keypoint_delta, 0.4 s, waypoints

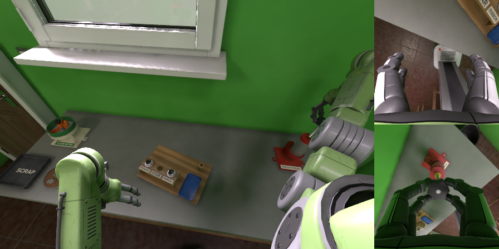R 558 481 468, 0 100 0, 46 0 -89, 23, tips 19 -16 146, 18 23 146, -18 22 146, -18 -15 146. L -247 597 183, 0 100 0, 98 0 22, 126, tips 18 74 147, 18 -74 147, -18 -74 147, -18 74 147. Base. Camera 799, 0 73 68, 100 0 0

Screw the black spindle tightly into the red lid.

R500501499532499487469499513t500515493i500477492m500479492r500523489 L500500500 B500500500
